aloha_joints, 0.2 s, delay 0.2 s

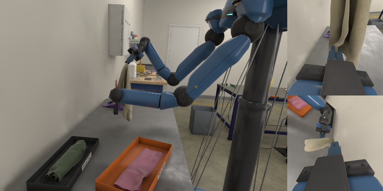R joints 10 33 111 55 -108 -98, 604 -134 392, 39 72 -57, 65 22 73, 2. L joints -8 30 62 71 -72 -99, 646 -67 177, 18 -94 -30, -96 -10 -27, 5. Torso joints 756. Base. Camera 418 998 469, 7 -97 -24, -100 -8 5
[-0.140, 0.520, 1.076, 1.243, -1.264, -1.726, 0.06, 0.181, 0.570, 1.942, 0.965, -1.888, -1.718, 0.02, 0.756, 0.000, 0.000, 0.000]

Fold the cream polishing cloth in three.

[-0.115, 0.451, 1.311, 1.053, -1.286, -1.747, 0.00, 0.184, 0.548, 1.948, 0.942, -1.861, -1.606, 0.00, 0.756, 0.000, 0.000, 0.000]
